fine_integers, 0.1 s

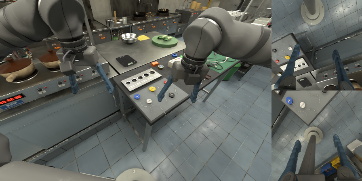R 399 -115 273, 0 0 -100, 12 -99 0, 124. L 354 220 319, 0 0 -100, -16 99 0, 124. Camera 99 12 605, 69 11 -72, 15 -99 0
39920,-11456,27321,-31345,-1888,9,12400,35360,22007,31943,2554,-31289,11,12400

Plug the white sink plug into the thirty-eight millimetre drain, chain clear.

39948,-11475,27309,-31341,-1883,12,12400,38075,19088,29642,6409,-30378,53,8400
